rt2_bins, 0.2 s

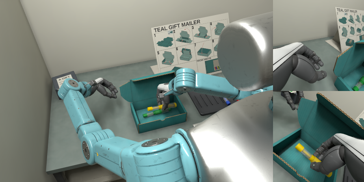R 483 77 945, -5 15 -99, 100 5 -5, 15, tips 15 31 124, 21 61 126, 4 62 125. L 607 258 964, -19 -68 -70, -97 24 2, 14, tips 15 -32 124, 21 -61 126, 4 -61 126. Base. Camera -176 325 1666, 73 -16 -67, -28 -96 -7

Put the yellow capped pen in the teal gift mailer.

0 130 134 109 128 144 123 255 128 128 128 128 128 128 128 128 128 128 128 128 128 128 128 217 128 128 128 128 128 128 128 128 128 128 128 128
